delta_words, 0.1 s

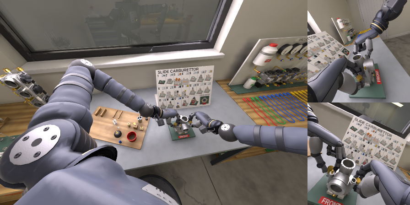R 226 547 328, -30 93 20, -9 -24 97, 13, tips 15 31 124, 24 59 125, 6 59 125, -10 41 58, -21 40 52. L 128 547 315, 37 91 -18, -83 24 -50, 12, tips 16 -33 124, 24 -59 125, 6 -61 125, -10 -41 57, -21 -41 52. Base. Head 32 48. Camera 630, 0 74 67, 100 0 0

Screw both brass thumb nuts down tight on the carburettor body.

R up 1 away 1 tipaway 0 close 13t501505499i499497499m500498499r500501501l500500501 L left 1 up 1 away 1 tipaway 0 close 12t498493498i499503499m500505498r499499499l500499499
